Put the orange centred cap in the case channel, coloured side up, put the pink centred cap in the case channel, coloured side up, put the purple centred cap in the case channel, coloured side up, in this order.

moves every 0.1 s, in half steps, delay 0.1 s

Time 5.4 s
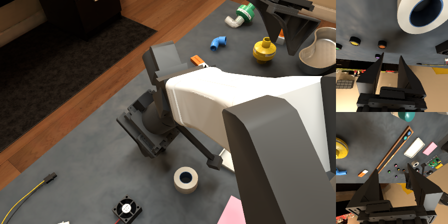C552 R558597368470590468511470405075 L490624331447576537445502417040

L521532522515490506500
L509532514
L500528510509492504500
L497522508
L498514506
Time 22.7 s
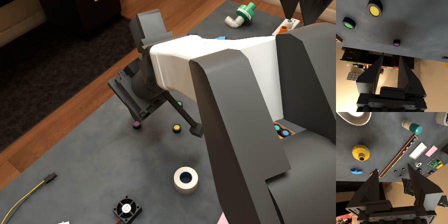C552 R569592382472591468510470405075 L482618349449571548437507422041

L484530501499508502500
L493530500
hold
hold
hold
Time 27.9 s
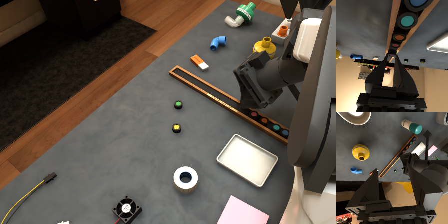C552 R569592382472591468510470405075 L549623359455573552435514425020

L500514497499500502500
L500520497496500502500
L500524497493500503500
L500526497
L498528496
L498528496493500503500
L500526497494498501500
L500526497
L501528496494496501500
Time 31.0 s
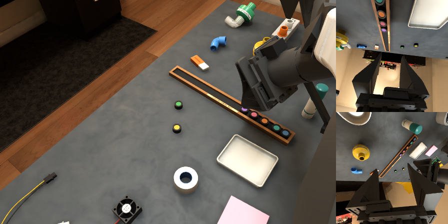C552 R569592382472591468510470405075 L547605346458567561425513435050

L504470505523534516500
hold
hold
hold
hold
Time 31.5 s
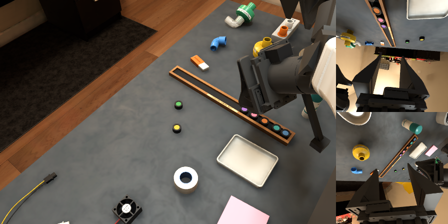C552 R569592382472591468510470405075 L546602345463558572416512447050

hold
hold
hold
hold
hold
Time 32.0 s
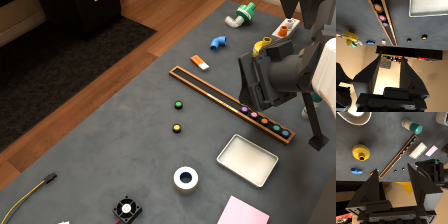C552 R569592382472591468510470405075 L546601346463557573415512448050

hold
hold
hold
hold
hold
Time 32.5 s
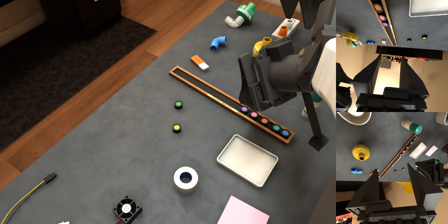C552 R569592382472591468510470405075 L546601346463557573415512448050

done
